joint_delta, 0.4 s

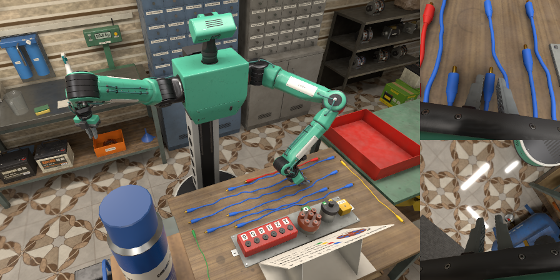R joints 136 45 78 126 75 55 40, -38 -618 239, 1 0 -100, 50 87 1, 17. L joints 84 36 -130 106 56 -94 -14, 490 340 22, 11 70 -71, 99 -15 0, 22. Torso joints 702. Base. Camera 1209 -430 1128, -72 26 -65, 36 93 -3

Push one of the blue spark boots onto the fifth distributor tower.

R500499500500500500501500 L475506520489482493491500 B500500500
